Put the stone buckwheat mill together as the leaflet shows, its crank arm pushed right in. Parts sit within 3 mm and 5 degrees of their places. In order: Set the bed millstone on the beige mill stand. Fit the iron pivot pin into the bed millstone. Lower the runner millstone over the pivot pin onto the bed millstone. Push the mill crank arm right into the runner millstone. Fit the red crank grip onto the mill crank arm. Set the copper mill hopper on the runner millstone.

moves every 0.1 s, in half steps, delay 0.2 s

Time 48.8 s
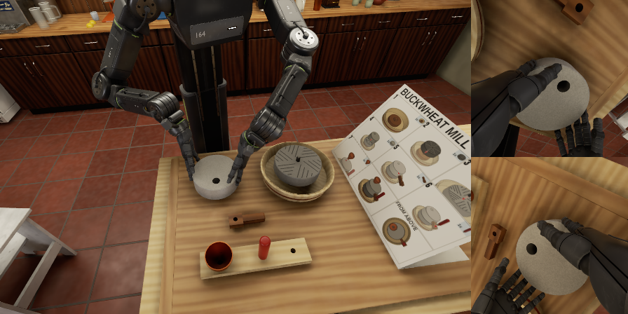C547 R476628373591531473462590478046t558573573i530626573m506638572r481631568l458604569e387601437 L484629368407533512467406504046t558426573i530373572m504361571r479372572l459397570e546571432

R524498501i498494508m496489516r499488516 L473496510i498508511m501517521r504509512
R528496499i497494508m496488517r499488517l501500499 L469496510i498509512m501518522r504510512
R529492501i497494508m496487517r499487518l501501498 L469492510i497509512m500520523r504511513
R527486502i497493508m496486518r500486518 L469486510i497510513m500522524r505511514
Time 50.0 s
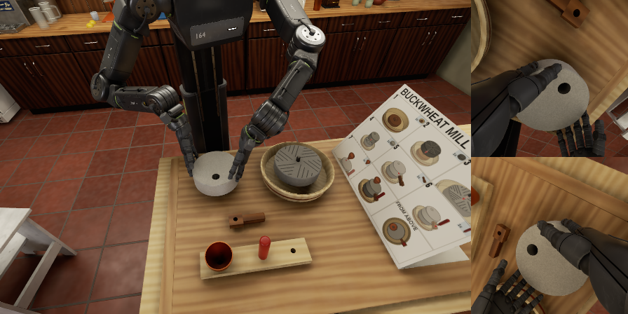C547 R477622373591533473461589478044t558573573i528624576m502637574r477629571l459605568e387601434 L486623368407534512466406504044t558426573i530376576m506363575r480373574l459397570e551568432

R613432503497458480500m501474528r507476525e555498407 L554432523500464519500i495512513r505518520e590484545
R619432506497456480500i499493509m501473528r507475526e552482392 L560432524500460519500i494512513m498531529r506519520
R620432507497454480500i499496506m501472528r508474526e551466385 L560434524500458519500r506520520
R620438507500454481500i498495506r508473526e556460389 L559436522500458519500i494513513m497531529r506520521
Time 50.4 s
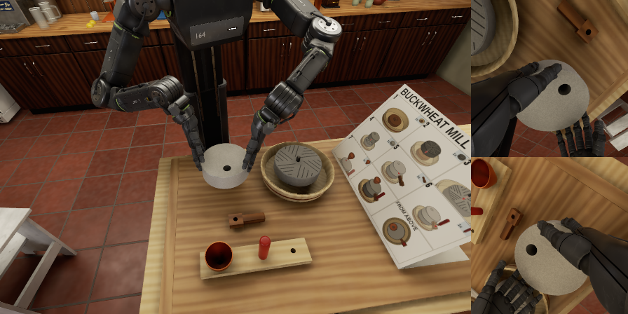C547 R486614373593533487464590474044t558573573i529623576m503637575r478628572l459605568e393601423 L496614369406535498465406500043t558426573i530377577m506364575r480373575l459397570e564564437

R621442509500454481500i498494508e564456394 L560442521498458520500r506521521
R623448512502454480500i497494508m500472528r507472527e572456403 L564448519496458519500i494512513r506521521
R627452515503452479500e579456411 L566452518496456519500i493513514r506522521
R630458515504452481500i497493509m500471528e587456420 L567458517494454520500r507522521
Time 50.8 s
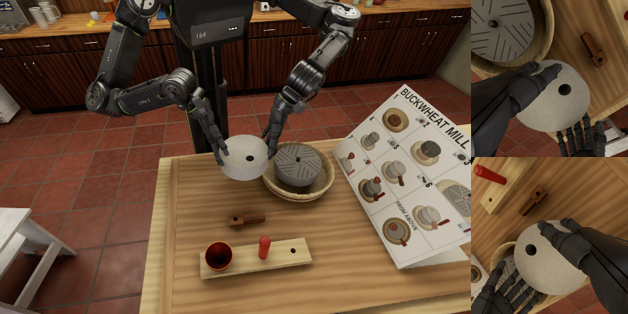C547 R500606373594534508471590467044t558573573i530623577m505636575r479628572l459605568e400594405 L511606372409536477465407492043t558426573i530377577m506364576r480374576l459397570e578558447

R631466517504452481500i496492510r507472526e599462431 L568464514493454519500
R630472520505452482500e605464441 L568472511491454520500r508523521
R631480522507450481500m500470528e613472455 L569478509490454518500
R631484524509450480500i495493509m499470528r507473526e624480467 L570482506490452518500r508523521
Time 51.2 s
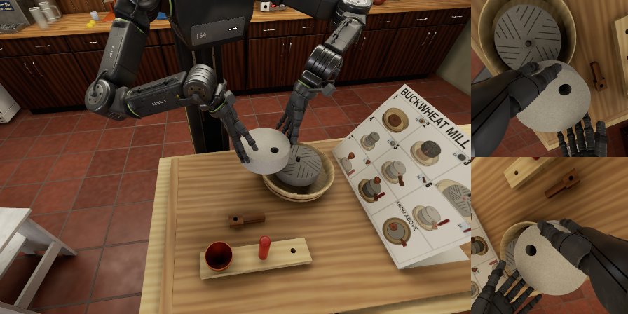C547 R516601373589534530480590461043t558573573i530623578m505636576r480628573l459605568e412585391 L527602375417536456468407484043t558426573i529377578m505365577r479375577l459397570e588554458

R630488527510452482500e629478476 L569484504489452516500i494512514
R624490529510454482500e624474484 L565488502488456515500r509523521
R605498531511462484500r508472526e607482494 L548494498486464516500
R581502532511472484500i495493509 L526498493485474514500i494511513
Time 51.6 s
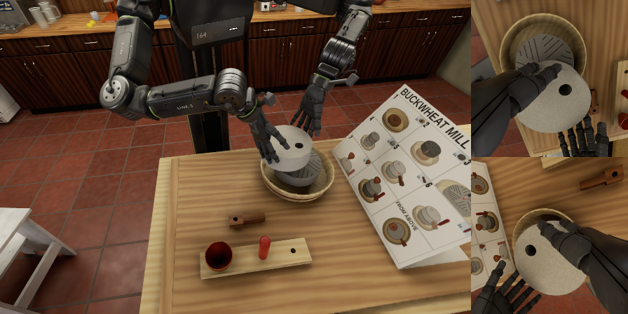C547 R532600373579533552490590457043t558573573i530622578m505636577r480627574l459605568e428579384 L542601378430536438473407476043t558426573i529377578m505365577r479375577l459397570e594552469

R553500533 L501496487485482514500i494511512r509523521
Ri494493508 Li494510511r510523521
Li494509511
R518490533514496484500i494493508 Li494509510r510523520
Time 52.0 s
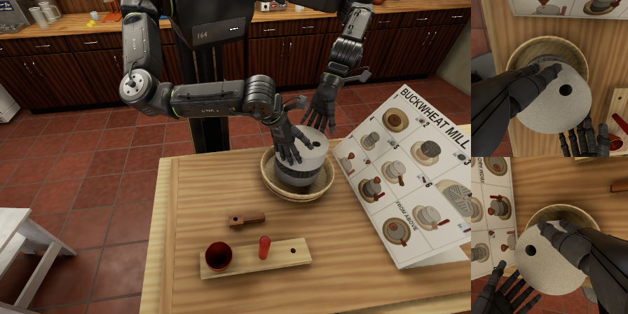C547 R543602373570534564497590456043t558573573i530622579m505635577r480627574l459605568e441575382 L553603380441536428477407472042t558426573i529378579m505366578r479376578l459397570e597552475

Ri494492509 Li494508509
L475482478
Ri493493508 Li494508509
Li494508508r511522519
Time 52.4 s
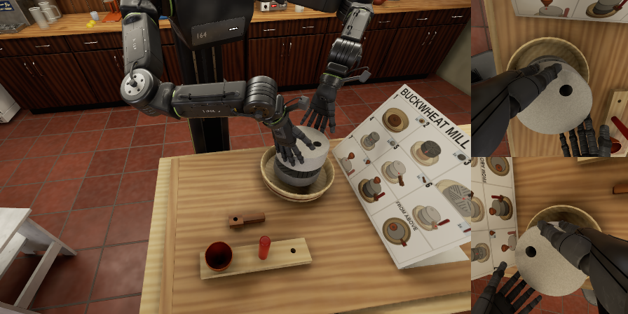C547 R544602373569534564498589455042t558573573i530621580m505635578r480627574l459605568e441575382 L553604380443536427478407471042t558426573i529378579m505366579r480376579l459397570e597552476

Ri493493507 Li494507507
R520490535i493494506 L473482476i494506506
R520496535518496487500i493494506 L473488476485500514500i494505505
R520502532520496487500i493494505 L473494476488498515500i494504505r511522519
R518506533i493495505 L472498475i494503504
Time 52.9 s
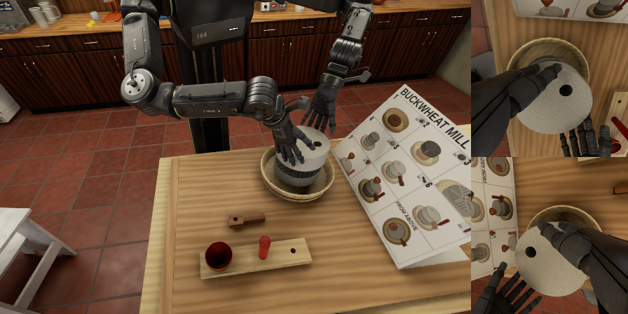C547 R544602373569534564498589455041t558573573i529621581m505634579r480627575l459605568e442575382 L553604380443536427478407471042t558426573i529378579m505366579r480376579l459397570e597552476

R518508533520496487500i493497502m499471526r509473525 L472498475488498515500i494503503
R518508533 L471500476i494502502
R518506533518496487500 L472500478i494502502r511522520
R518506533i495498503 L473500479i494501501m498529526
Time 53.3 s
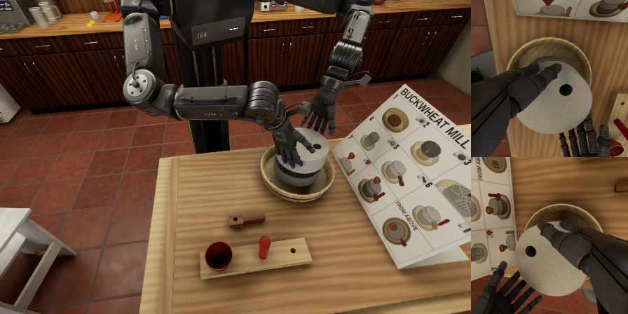C547 R544605373569533565497590457042t558573573i528622579m505635578r480627574l459605568e442576382 L554606380442537427479407469042t558426573i529377578m505366578r480376578l459397570e596553475

R518504533i496498503r508473525 L473496479i494501501r512522520
L473492479i494501500
Ri497497504 Li494500500r512523521
Ri497497505 Li494500500
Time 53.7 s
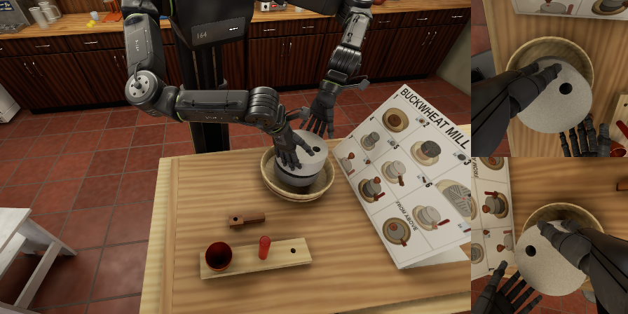C547 R544607373568533566497590457042t558573573i527622578m506635578r481627574l459605568e443577383 L553609380442537428480407469043t558426573i529376577m505365577r480375577l459397570e596554474

Rm497471526 Li494500500r511524521
R516488533i498496505 L475482478i494500500
Ri498496505 Li494500500
Li495500500
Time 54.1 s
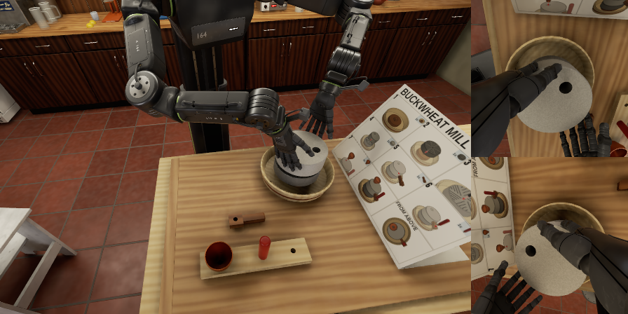C547 R544608373568533566498590457043t558573573i527623578m506635578r481627574l459605568e443577383 L553609380442537428480407469044t558426573i529375575m505365577r480375577l459397570e596554474

R516490533i498497504r506472525 L475484478i495500499m497530527r512525522
R516500533m496471526 L475492478
R517508534i498496505 L475500478i496500499
R518512533i499496505 L475506478i496500499
R515508528 L479504482
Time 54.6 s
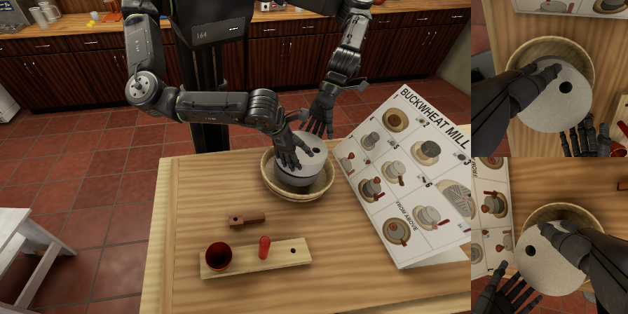C547 R544608373568533566498590457042t558573573i528622578m506635578r481627574l459605568e443577383 L553610380442537428480407469044t558426573i528375575m505364576r481375577l459397570e596555474

R506502517515498486500m495471526 L490498495483496511500
R495498503513498487500r505472525 L504492510480496510500i498500499
R485496488512498485500r505473524 L516492525i499500499r511525521
R479490478510498486500i499500501 L523484533481496507500i502501500
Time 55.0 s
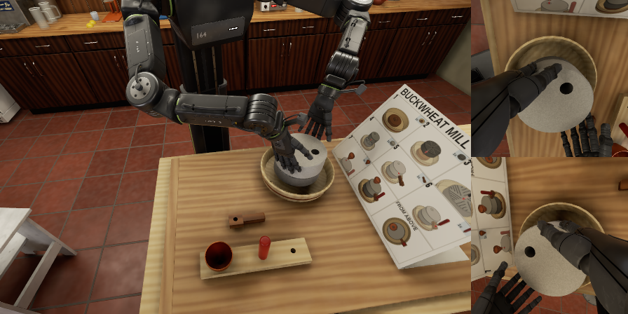C547 R544610373568532566499590457041t558573573i528621580m506633580r482626576l459605568e443578384 L553612381442536427480407469043t558426573i526375575m506366579r481376579l459397570e596556474

R479470478i501503497m495476519e489490493 L522464531i503501501m495524520r509519514
R482450483506500491500i502503496e486474485 L518446524m495519514r507513509
R486440490m498487510r503489508e487464480 L511438517i502500499m498512509r504509506
R490444495i501501498m499492505r501495504e491468482 L507442512r501503502
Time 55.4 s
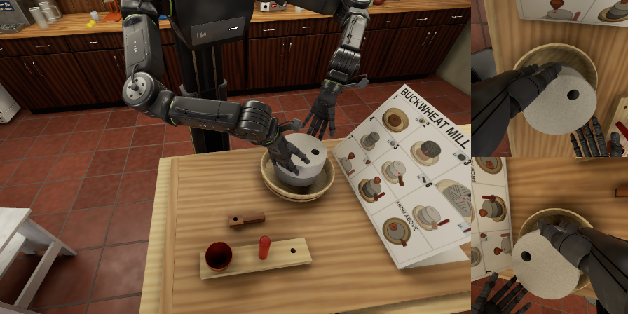C547 R540609368568529567502591459034t558573573i528621581m502620595r483612592l459605568e441578384 L557610386442532425482405474034t558426573i527378579m502381596r490391594l459397570e598556482

R493460497m500497502r499503498 L503460508495500503500m500504503r496490493
Ri500502497m503510492r497514488 Lm501490493r493484488
Ri500503496m504519484r496517485 Lm502484486r494486489
Rm504517484r497513487 L498494501m503484485r493489488
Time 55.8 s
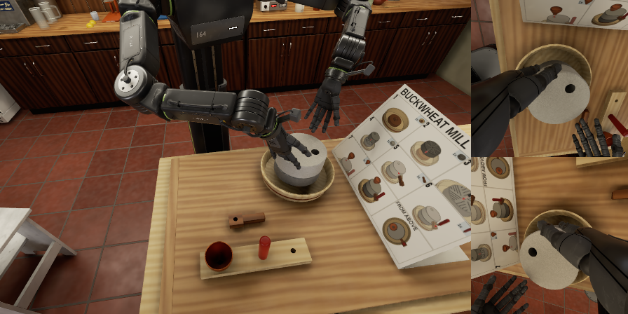C547 R539601367569526567504592460030t558573573i529620581m501612600r485608595l459605568e439573381 L559602388442528424483404477030t558426573i528379581m501389601r489391594l459397570e599553486

Rm502509490r498507492
Ri500501499m501503495r499503496 Lm502493492
Lm501495493r499497496
hold
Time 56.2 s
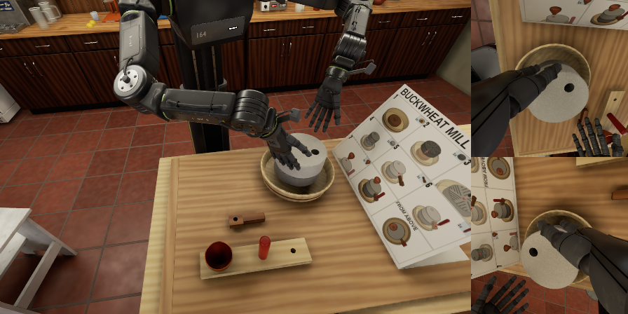C547 R539601367569526568504592461040t558573573i529623579m505630584r481623580l459605568e439573381 L559601388442528424484404477038t558426573i528379581m504373588r481379582l459397570e599553487

R496498500m500503496 L496498500
hold
hold
Rm500501498 L496496500
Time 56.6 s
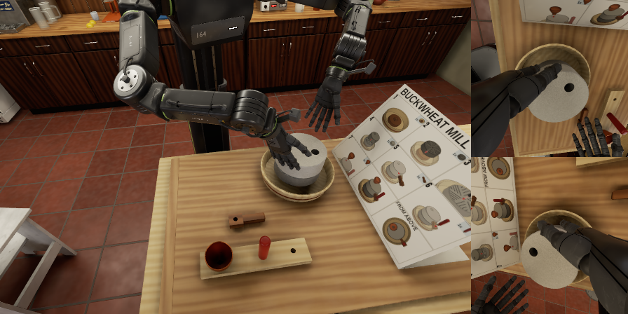C547 R539601367569525568504592461040t558573573i529623578m505630584r481624579l459605568e439573381 L559601388442528423484404478039t558426573i528379581m505370585r481377580l459397570e599553487

R497498502
hold
Rm500502497
Rm500503496
Rt502496503i499498503m500502497
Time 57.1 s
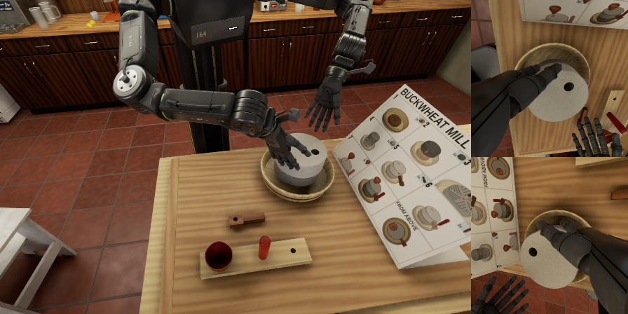C547 R539601367569525568504592461040t558573573i529623578m505630585r481624579l459605568e439573381 L558601387442528424484404478039t558426573i528379581m505370585r481377580l459397570e599552487

Rt505479513i497493509m500496504r501490511l500498502
Rt493452527i494480518m500483514r505452523l504479516
Rt466431528i493472521m500471518r509419504l516445514
Rt456439517i495479514m500469514r509424469l522434486
Ri497488507r507459455l517452468
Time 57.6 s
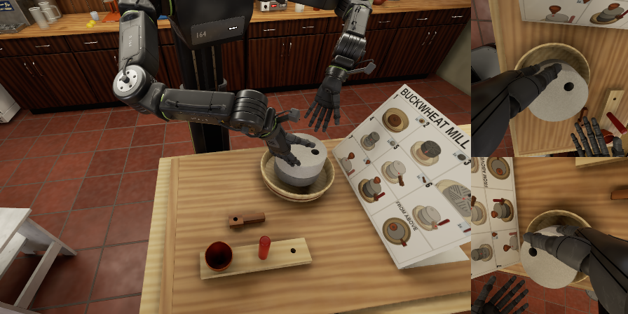C547 R539601367569525568504592461059t558542593i524609593m505619595r484593600l462592580e439573381 L558601387442528424484404478039t558426573i528379581m505370585r481377580l459397570e599552487

Rt483483498i499495503m500490502l510483469
Rt494491498i499495502m500494500l504499486
Rt494500500i500493502m500495500r500500497l500500494
R486508492492496505500t495508500i500489502m500491500
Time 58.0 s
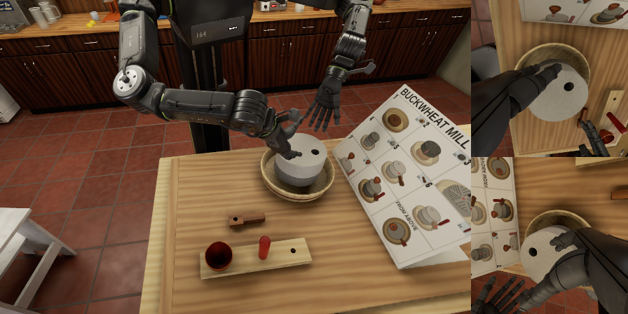C547 R539601367569525568504592461081t518493604i520592603m505593605r492534557l482532554e439573381 L558601387442528424484404478039t558426573i528379581m505370585r481377580l459397570e599552487

R471520480479490511500t497510500i500486501m500488500l500500499e493476488
R451538463462482522500t499512500i500487500m500488500e487464482
R432554448445474530500t500505500i500495500m501489500e481460481
R419566438433470537500t500505500i500496500m501495500
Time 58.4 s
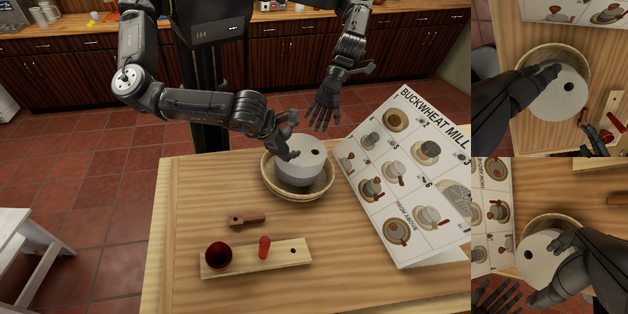C547 R537603365566532568503590456066t513500604i520578605m505581605r492534556l482533550e438572380 L558601387442528424484404478039t558426573i528379580m505370585r481377580l459397570e599552487

R412570435428468540500t500501500i500499500m501500500
R411572433425468542500t500506500i500496500m500499500r500500499l500500499
R412574435425468542500t500501500i500499500m499500500r499500500l501500500
R410576436425468542500t500505500i500497500m499496500r500500499
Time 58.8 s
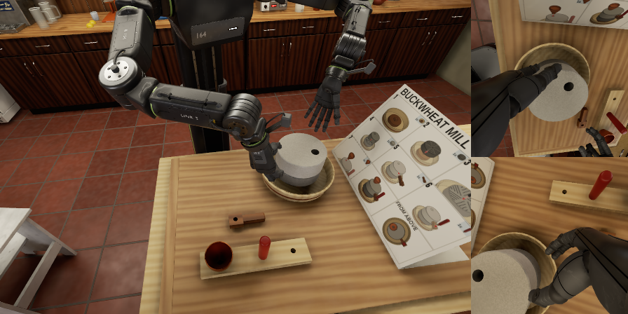C547 R524614355548565560497569428056t513505604i520573605m506575605r492534556l482533550e434566377 L558601387442528424484404478039t558426573i528379580m505370585r481377580l459397570e599553487

R411578438425466542500t500499500i500501500m500498500r500500501
R411578438427466541500i500501500
R416578442428468540500i500501500
R428574453439472534500
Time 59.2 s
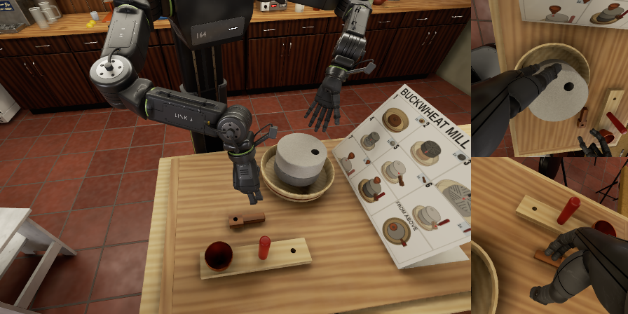C547 R510627343522592534501534406050t513508604i520571605m505572605r492534556l483533550e430565377 L558601387442528424484404478039t558426573i529378580m505370585r481377580l459397570e599553487

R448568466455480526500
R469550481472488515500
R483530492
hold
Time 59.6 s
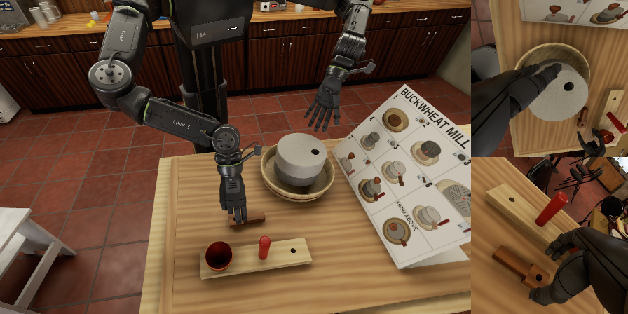C547 R499639334502600505511505401052t513507604i520572605m505572605r492534556l483533550e426568378 L558601387442528424484404478040t558426573i529378580m505370585r481377580l459397570e599553487

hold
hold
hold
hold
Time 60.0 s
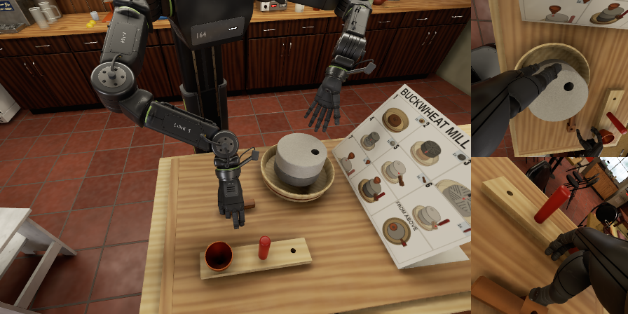C547 R497641333500600501513501401052t513507604i520572605m505572605r492534556l483533550e426570379 L558601387442528424484404478040t558426573i529378580m505370585r481377580l459397570e599553487

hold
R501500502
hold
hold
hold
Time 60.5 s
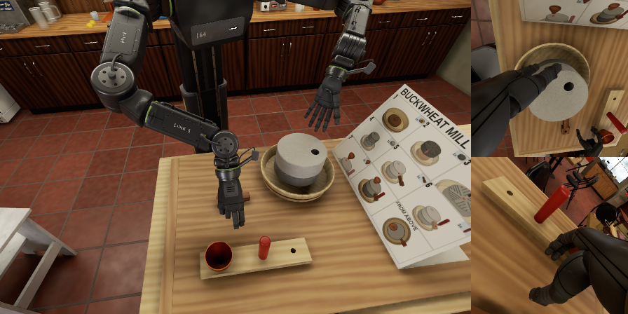C547 R497642333500600501513501401052t513507604i520572605m505572605r492534556l483533550e426570379 L558601387442528424484404478040t558426573i529378579m505370584r481377580l459397570e599553487

R488498522500498500500
R475498546500494500500
R459498573500492500500
R450498586500490500500
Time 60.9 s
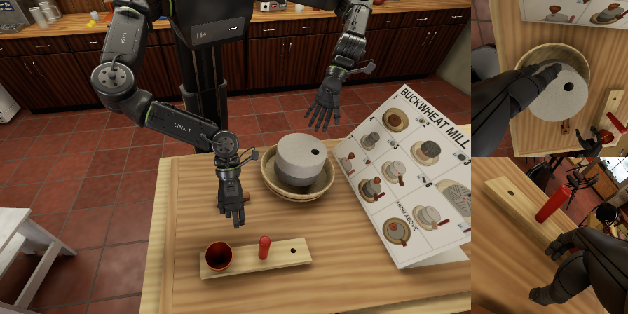C547 R497642335500600501513501401052t513507604i520572605m505572605r492534556l483533550e426570379 L558601387442528424484404478040t558426573i529378579m505370584r481377580l459397570e599553487

R452498582500492500500e439496512
R461500567500494500500e454494510
R477500543500496500500
R488500522
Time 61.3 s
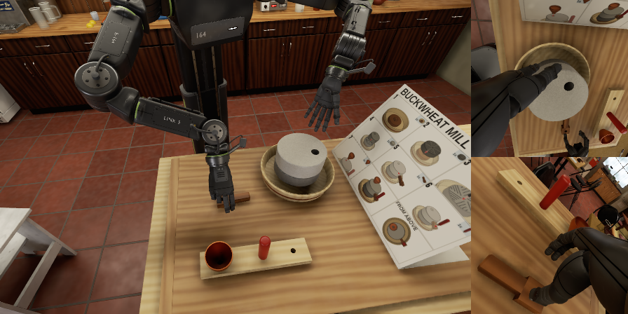C547 R490642347500600500518500402052t513507604i520572605m505572605r492534556l483533550e416570381 L558601387442528424484404478040t558426573i529378579m505370584r481377580l459397570e599553487

hold
hold
hold
R498516504
R498536504
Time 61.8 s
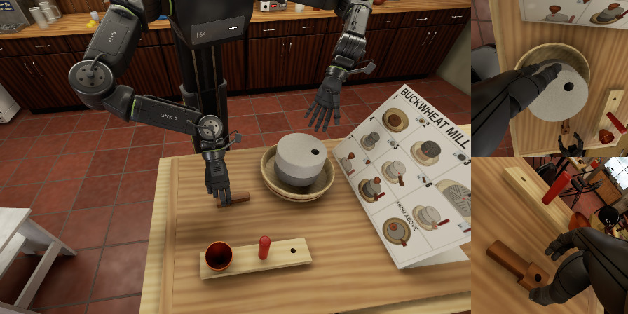C547 R488642350500600500519500402052t513507604i520572605m505572605r492534556l483533550e412570381 L558601387442528424484404478040t558426573i529378579m505369584r481377580l459397570e599552487

R498548504
R497548502t500503500i500497500m500497500
R498534501t500505500i500495500m500495500
Rt500505500i500495500m500495500
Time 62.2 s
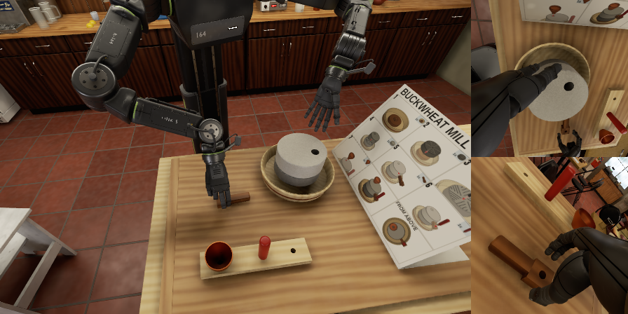C547 R488646351500600501519501402052t513507604i520572605m505572605r492534556l483533550e413572382 L558601387442528424484404478040t558426573i529378579m505369584r481377580l459397570e599552487

Rt500505500i500495500m500495500
Rt500504500i500495500m500495500
Rt500504500i500495500m500495500
Rt500504500i500495500m500495500
